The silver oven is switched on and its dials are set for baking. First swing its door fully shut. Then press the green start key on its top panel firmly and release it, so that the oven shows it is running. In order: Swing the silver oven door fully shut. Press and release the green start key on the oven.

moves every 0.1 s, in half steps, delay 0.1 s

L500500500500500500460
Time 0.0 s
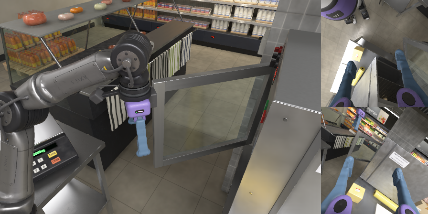C537 R511595233525507596593470478100e506666155 L486598346500600500473500596100e416581352

L508494511497498494460
L518486528494496487460e508512525
L528478545491494481460e512522541
L536474556489492475460e514526546
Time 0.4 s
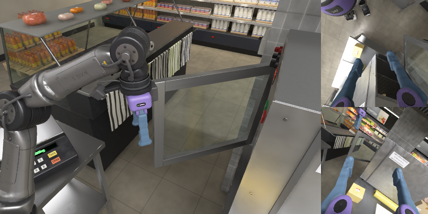C537 R511595233525507596593470478100e506666155 L489596350507600497471505596060e416582355

L539472561486490470460e513530547
L537470564485488468464e513532547
L535472564484488470500e512532545
L533474566484486470500e509530539
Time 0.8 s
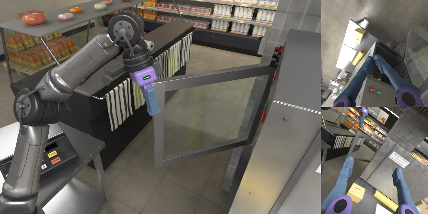C537 R511595233525507596593470478100e506666155 L497590363529595488466522592000e420589365

L532478568482486470500e500526532
L528480569482486470500
L522482572482486470500
L519484576480486472500
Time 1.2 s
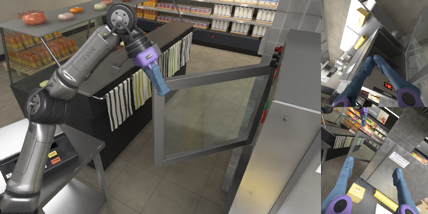C537 R511595233525507596593470478100e506666155 L503585378550584479464542583000e421594372

L515488581480484472500
L511494581480484472500
L504498584480484472500
L498500589480484472500
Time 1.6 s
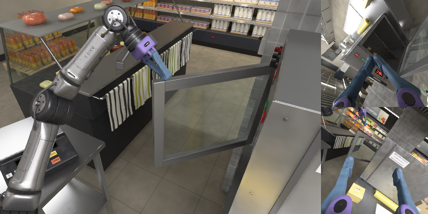C537 R511595233525507596593470478100e506666155 L506583396569568474466561571000e419600379

L495506594480482472500
L491512596480480474500
L483516597480480474500e465540537
L479520600483480476500e466540533
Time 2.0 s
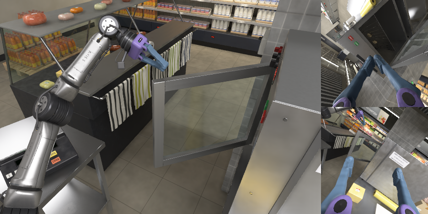C537 R511595234525507596593470478100e506666155 L504585417584549476471578556000e414609388

L475526600483480478500e468544529
L473534599483478480500
L471544597484478484500
L470550591484480488500
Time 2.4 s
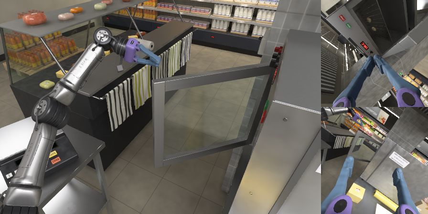C537 R511595233525507596593470478100e506666155 L499591439594532485477588541000e407618395

L477562580485482494500
L489578564484486500500
L503586540485494506500
L516584514487502510500
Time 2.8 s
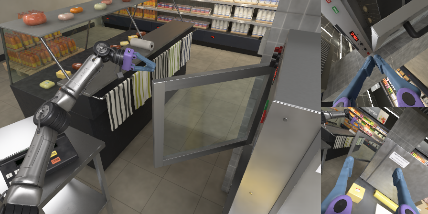C537 R511595233525507596593470478100e506666155 L495604453596527492476593529000e403627399

L522572495489504510500
L520556487493506509500
L513536490497504506500
L505514495498502502500
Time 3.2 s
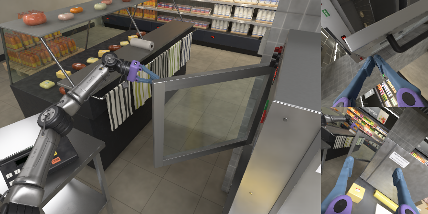C537 R511595234525507596593470478100e506666155 L498620454594533487470593522000e404633401

hold
hold
hold
hold
L505500481498504502500
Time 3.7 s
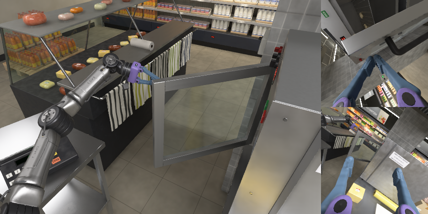C537 R511595233525507596593470478100e506666155 L499622454593534486470593521000e405633401

L512500458499510506500e494492497
L518500439499516508500e495490497
L524500426497518508500e498492498
L532500411497520510500
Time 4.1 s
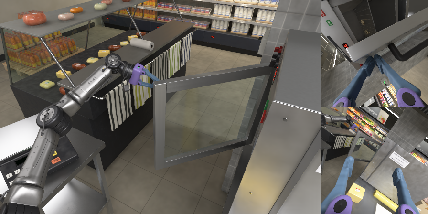C537 R511595234525507596593470478100e506666155 L501622446591537480468592522000e404632401

L535500404498520512500
L543500399497520510500
L547500401497518510500
L551500402499514510500e523476491
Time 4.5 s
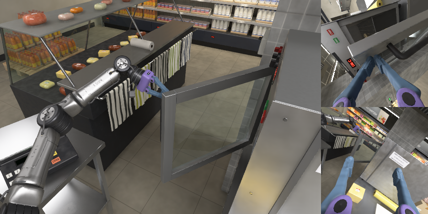C537 R511595234525507596593470478100e506666155 L511622423583544465463589526000e405631400

L554500406499510510500e524472487
L556500407499506508500
L560500411499504508500
L565498414501502506500
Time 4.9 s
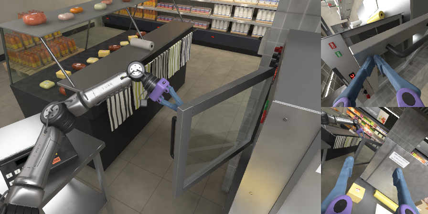C537 R511595233525507596593470478100e506666155 L523622402577550460459587528000e411626397

L569500418501498506500
L572500419501496504500e548466471
L574500423501496504500
L577498429500494502500
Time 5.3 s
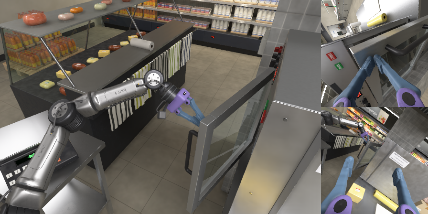C537 R511595234525507596593470478100e506666155 L536622386575553460455585528000e421619392

L578500433500492502500
L571500442500492500500
L564500451500492498500
L553500462500494498500
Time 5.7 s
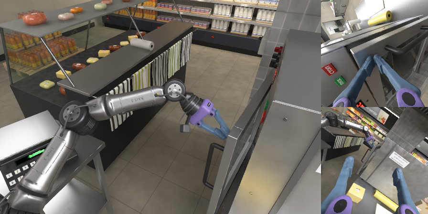C537 R511595233525507596593470478100e506666155 L553622372576555464452584526000e435615384

L546498469500494498500
L539500476
L531500479500496500500
L526500484500496500500
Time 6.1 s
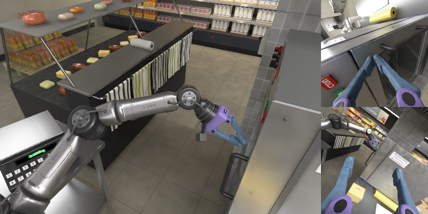C537 R511595233525507596593470478100e506666155 L564622364577554467451584524000e444614377

L520500487
L511500492
hold
hold
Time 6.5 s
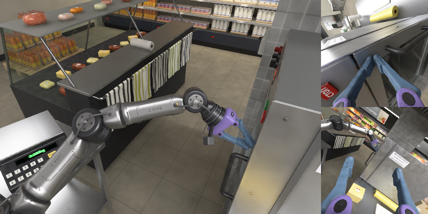C537 R511595233525507596593470478100e506666155 L568622361578554468451584523000e448614374

L488482518499494494500e481488509
L481464537497490490500e466482515
L485440549494486487500
L499426553494482483500
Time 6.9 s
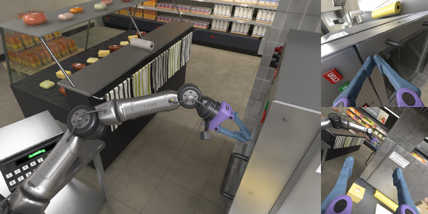C537 R511595233525507596593470478100e506666155 L566618365581551471453586520000e444612375

L517424548495480480500
L530428538496480482500
L530440526496482484500
L525454519498486486500
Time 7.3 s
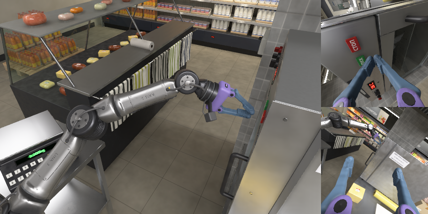C537 R511595234525507596593470478100e506666155 L568602376590539481463592511000e445610373

L514476510
L505492503
hold
hold
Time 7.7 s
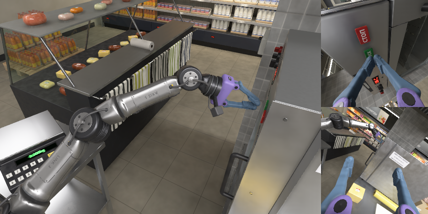C537 R511595233525507596593470478100e506666155 L572596378593533486468594508000e449610369

L502502500
L506500499
L509500495
L509498493
L509498493
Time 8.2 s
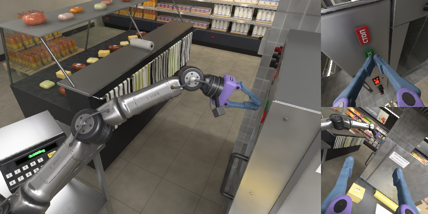C537 R511595234525507596593470478100e506666155 L573596378593533486468594508000e450610368

L509500495
L511500494
L511500494
L509500495
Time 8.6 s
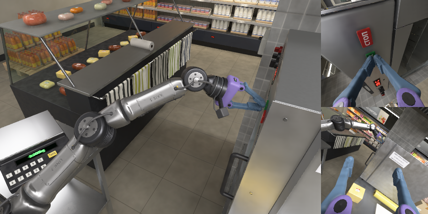C537 R511595234525507596593470478100e506666155 L575596376593533486468594508000e453611366

L509500495
L513500492
L517500492
L504502497
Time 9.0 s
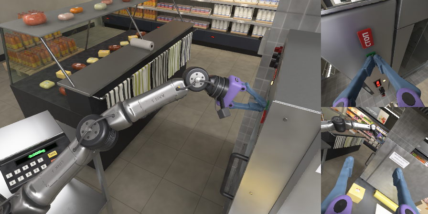C537 R510594234525507596593470478100e506666155 L576596376593533486467594508000e455612363

L504502497
hold
L504502497
hold
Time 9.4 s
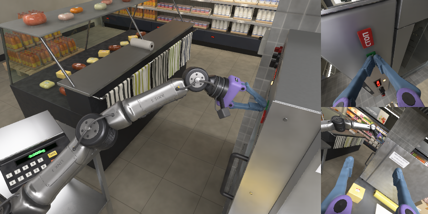C537 R511595234525507596593470478100e506666155 L576596376593533486468594508000e454611364

hold
L481504509501500504500
L454508518501500508540
L430512522502500514540
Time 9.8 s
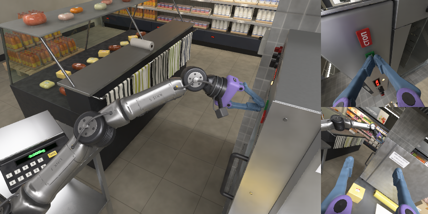C537 R511595233525507597593470478100e506666155 L573596377593535487466594508000e452611366

L418518519503500520540
L413526512501500524540
L414532504501500524540
L419532499503500524540e438498533
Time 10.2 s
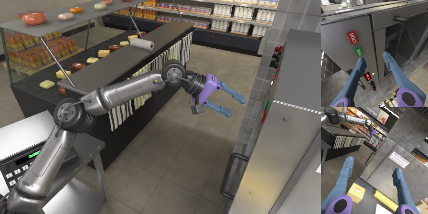C537 R511595233525507597593470478100e506666155 L555601380587548487453588509051e436606376

L427530498503500522540e452508531
L439526496502502518500e461508524
L453522494502502514500e472506518
L475512495e487504510
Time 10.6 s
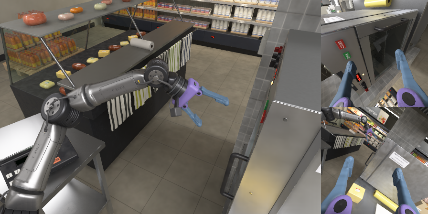C537 R511595234525507597593470478100e506666155 L540607380580559488442580511100e424606383

L494504499501500504500e498502502
L500502500
hold
hold
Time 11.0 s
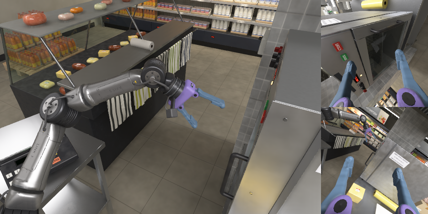C537 R511595234525507596593470478100e506666155 L538608379578562489440579512100e422607384

hold
hold
hold
hold
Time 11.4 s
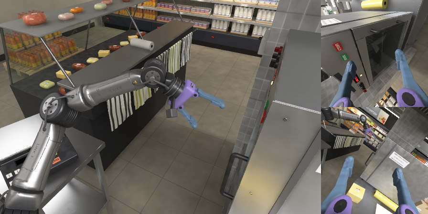C537 R511595234525507596593470478100e506666155 L538608379578562489439579512100e422607384

hold
hold
hold
hold
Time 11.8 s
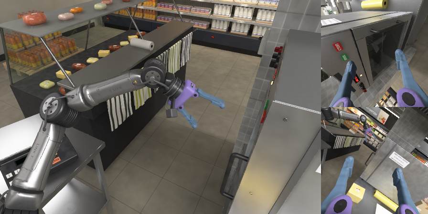C537 R511595234525507596593470478100e506666155 L538608379578562489439579512100e422607384

hold
hold
hold
hold
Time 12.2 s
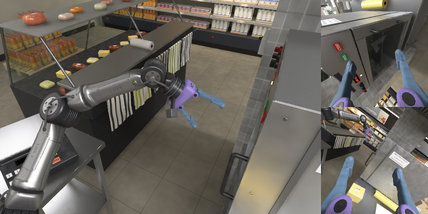C537 R511595233525507596593470478100e506666155 L538608379578562489439579512100e422607384

done
